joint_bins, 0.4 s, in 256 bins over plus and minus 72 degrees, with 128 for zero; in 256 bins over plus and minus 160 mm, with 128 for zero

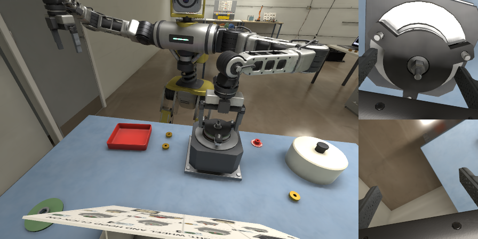R joints 132 80 -104 102 -76 115 -151, 350 -420 332, 0 0 -100, 7 100 0, 110. L joints 89 63 -89 116 90 -90 67, 394 260 158, 0 0 -100, -25 97 0, 110. Torso joints 395. Base. Camera 870 303 498, -76 -30 -57, -38 92 2

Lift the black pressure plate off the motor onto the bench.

128 128 128 128 128 128 128 255 127 128 128 128 127 129 128 255 128 128 128 128
